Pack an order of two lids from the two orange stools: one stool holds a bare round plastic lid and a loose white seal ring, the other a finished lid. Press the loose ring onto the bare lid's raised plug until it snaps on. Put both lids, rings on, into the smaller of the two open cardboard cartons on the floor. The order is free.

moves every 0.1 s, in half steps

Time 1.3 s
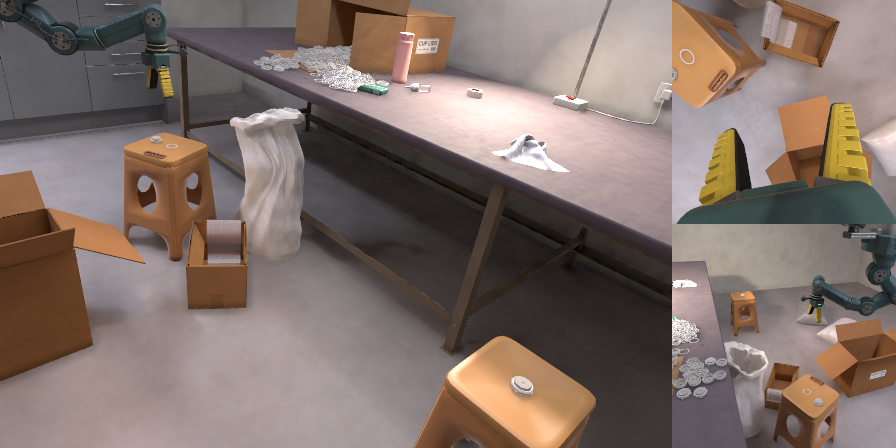C529 R365615649500600500566500424092e294580651

hold
R496502507500502500500
R491506521500508500500
R482514540500514500500
R477520557500520500500
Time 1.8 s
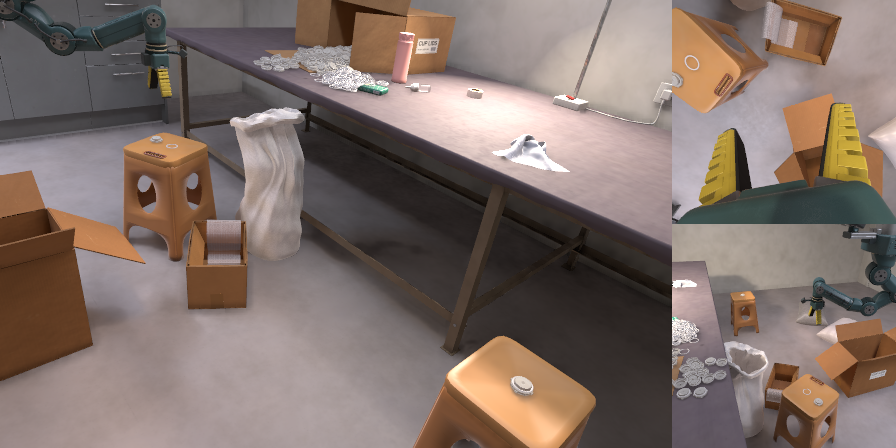C529 R362617655500600500560500420092e292581650

R469526573500526500500
R464530585502532499500
R461530590502534499500
R462532592502534501500
R462530592502532501500
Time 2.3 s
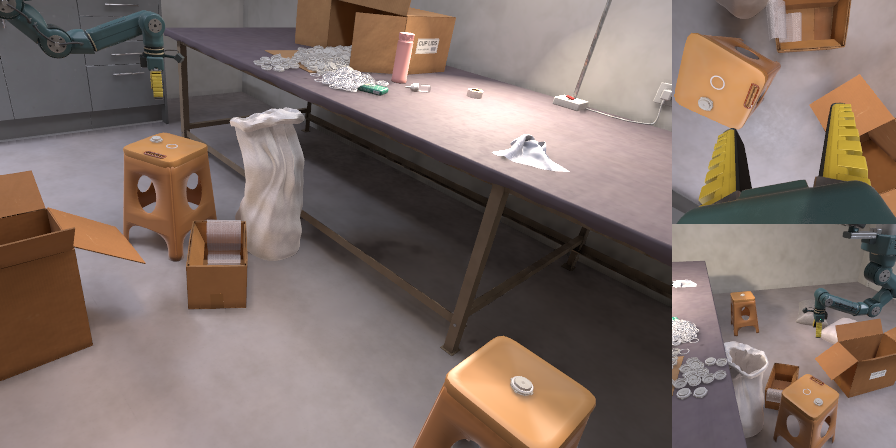C529 R353625678500600499534499406092e286583647

R462532592502532499500
R460532593502534499500
R460532594502534501500
R462530594502534501500
R462530594502534501500
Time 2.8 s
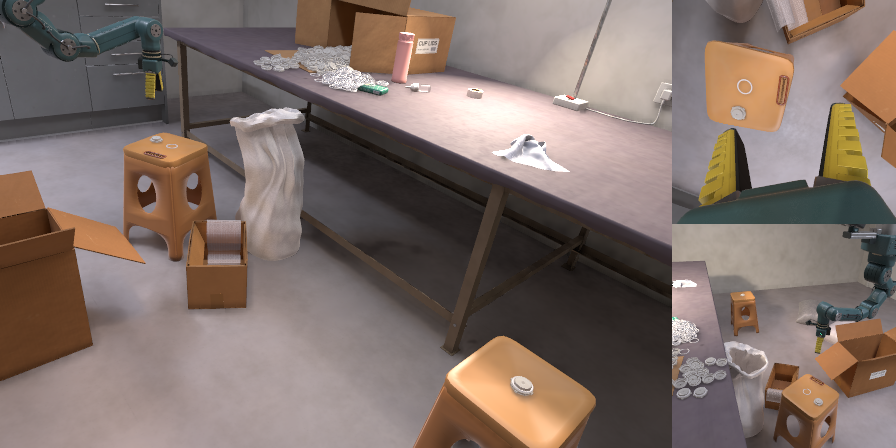C529 R342633703500600499504499400092e290585649

R462530592502532501500
R462532594502532499500
R462530594502534499500
R462530594502534501500
R464528587502530501500
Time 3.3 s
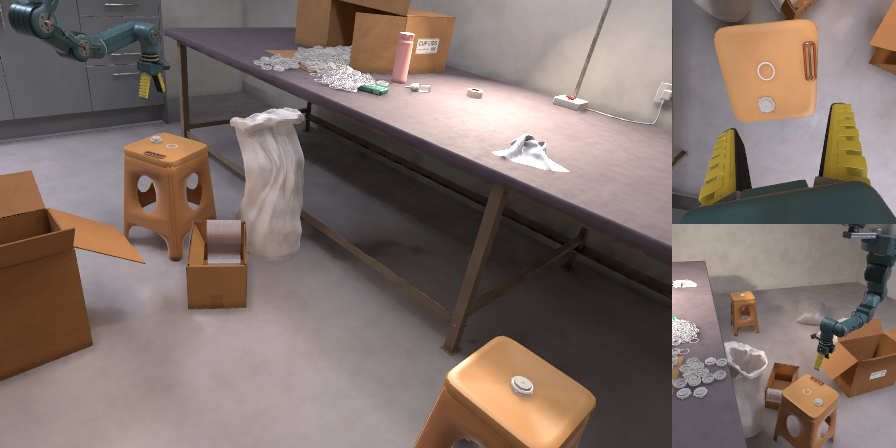C529 R332642727500600499474499404092e294587661

R470526577502528499500
R475520559502522499500
R483512542502514501500
R492506523502508501500
hold
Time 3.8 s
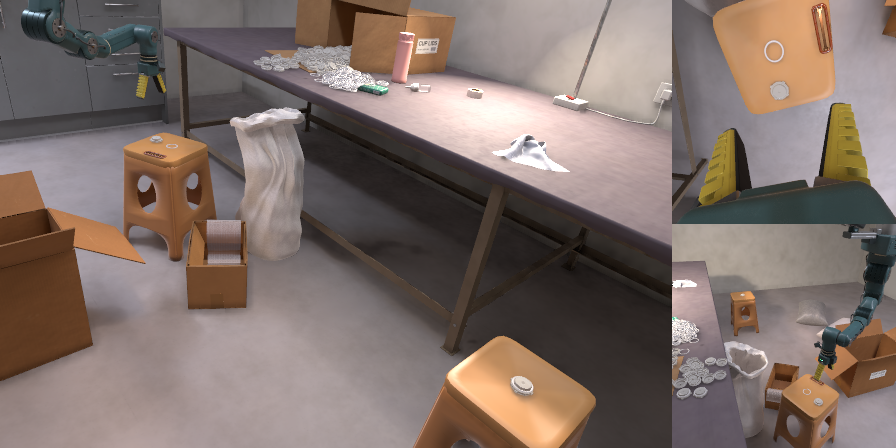C529 R327645739500600500460500409092e295588671

hold
hold
hold
R501504502e501508502
R500516500e500520500
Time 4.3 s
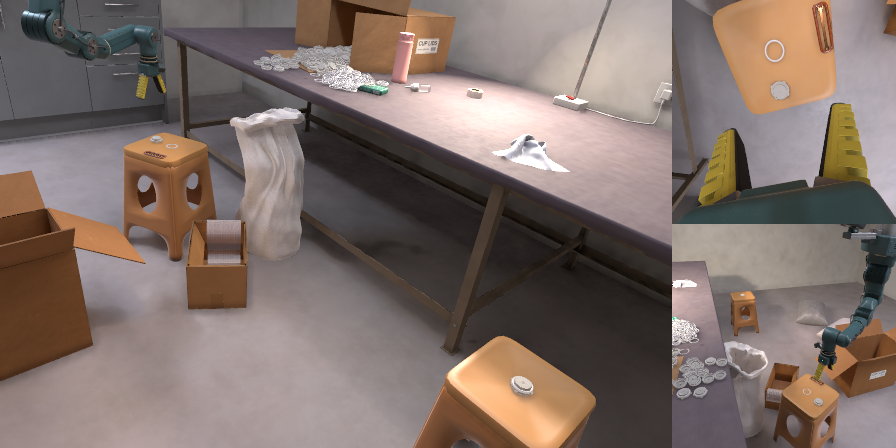C529 R327646739500600500460500409092e295588671

R500530500e500534500
R500544500e500546500
R500554500e500552500
R500560500e500552500
R500554500e500550500
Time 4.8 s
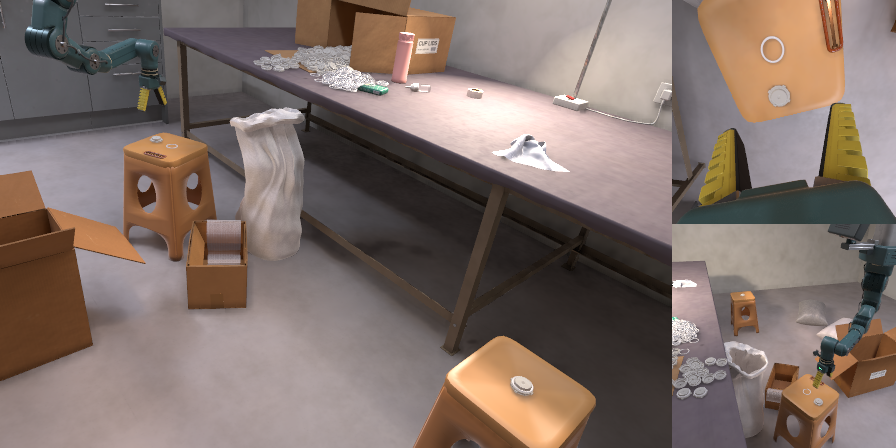C529 R327660739500600500460500408092e295600671

R500548500e500548500
R500546500e500546500
R500546500e500544500
R500542500e500542500
R500536500e500540500
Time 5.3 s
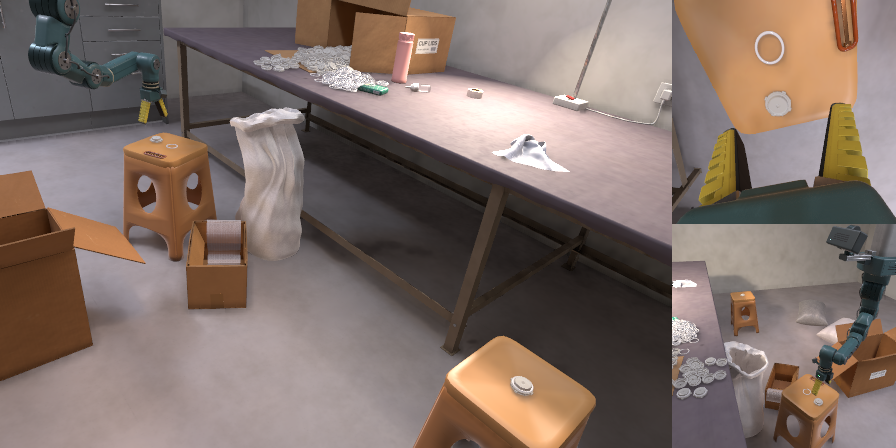C529 R327672739500600500460500408092e295612671

R500526500e500538500
hold
hold
hold
hold
hold
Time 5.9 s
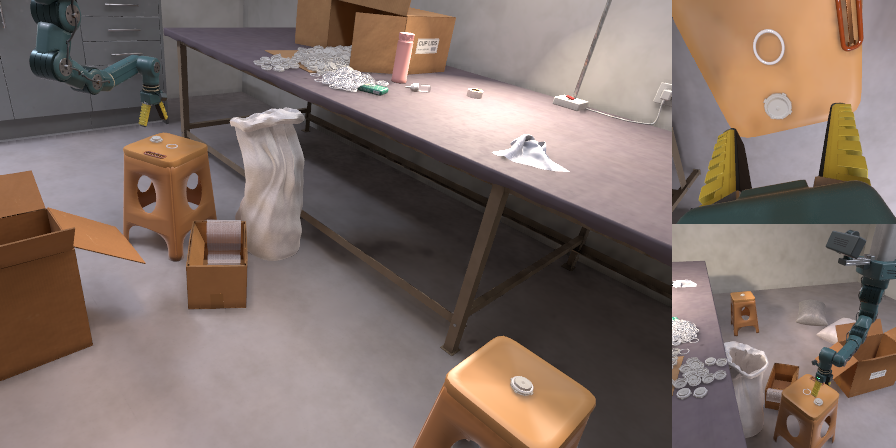C529 R327674739500600500460500408092e295617671

R501516504500498500487
R500532508500496500460
R499550513500492500462
R500560515500490500462
R501560510
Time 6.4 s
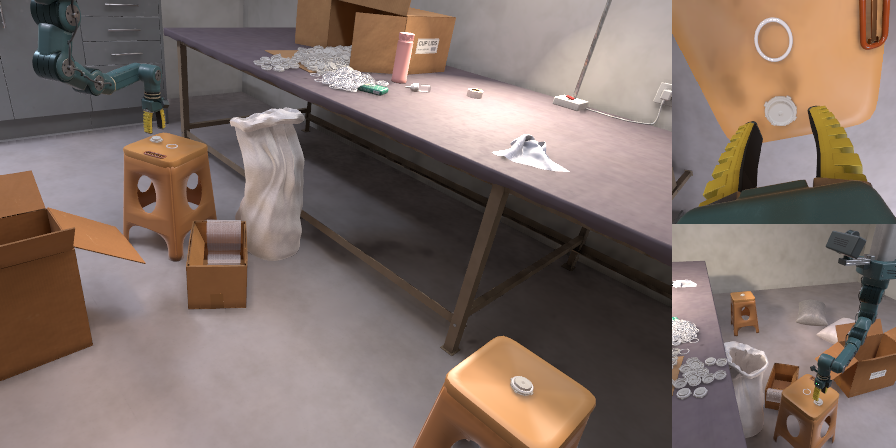C529 R327684741500600500464499407052e296619674

R502550508502496499487
R501538502
R500526500
hold
R500506500
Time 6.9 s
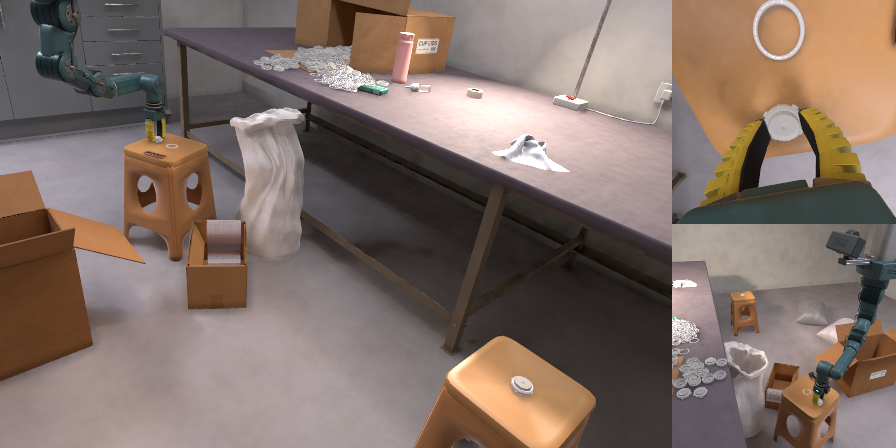C529 R327692742500600500466500406040e296620675

R499506498500500500490
hold
R499506498
hold
hold
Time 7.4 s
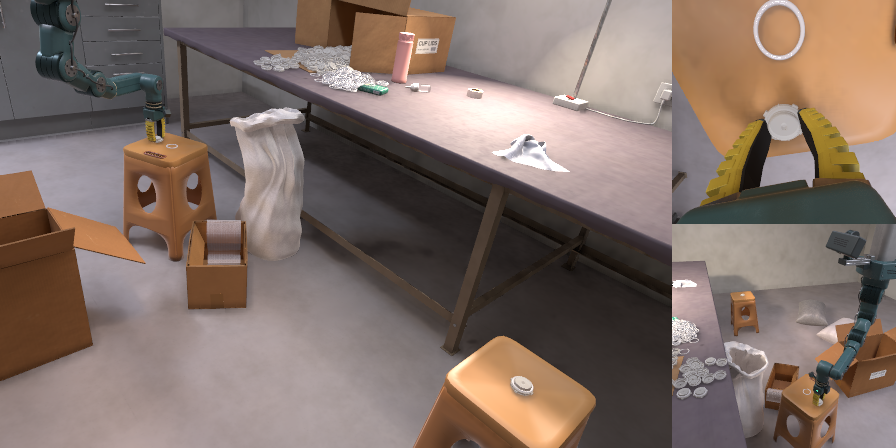C529 R327692742500600500466500406036e296620675

R499506498500500500496
hold
hold
R501492498
R504480493498502501500
